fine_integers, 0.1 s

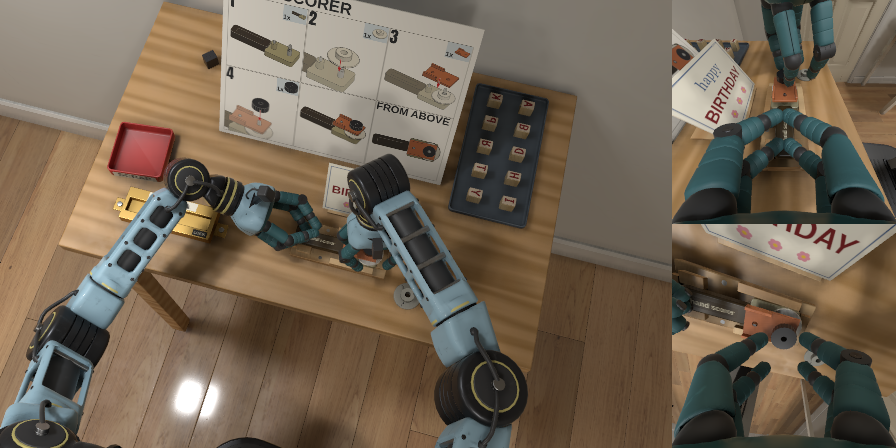R 537 -22 867, -12 -5 -99, 41 -91 0, 31, tips 19 -24 131, 19 23 131, -19 23 131, -19 -23 131. L 542 93 855, 9 -88 -47, -99 -10 0, 0, tips 19 5 131, 19 -8 130, -19 -7 131, -19 6 130. Base. Camera 177 -91 1964, 33 12 -94, 35 -94 0
53681,-2241,86675,30392,6470,-2083,3106,1889,-2386,13073,1857,2339,13099,-1857,2338,13081,-1857,-2342,13079,54181,9302,85517,16494,-14947,9958,0,1856,490,13060,1857,-827,13006,-1857,-685,13056,-1857,616,13018,0,0,0

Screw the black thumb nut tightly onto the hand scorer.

54500,-3062,86713,25985,16250,-1807,3105,1885,-2392,13070,1857,2367,13082,-1857,2363,13087,-1857,-2315,13031,54144,9319,85221,16520,-14949,9891,53,1856,263,12902,1857,-519,12913,-1857,-149,12875,-1857,355,12845,-4,-9,-3
